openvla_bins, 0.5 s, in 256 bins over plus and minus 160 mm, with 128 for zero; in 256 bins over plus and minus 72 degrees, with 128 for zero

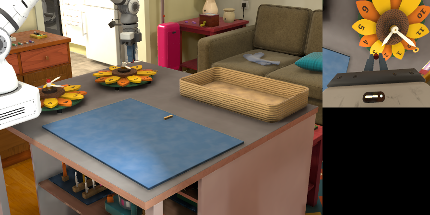R -127 -210 1921, 3 93 35, 34 -34 87, 15. Base. Camera 625, -2 -93 -36

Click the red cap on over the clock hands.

98 110 182 128 128 128 0 128 128 128
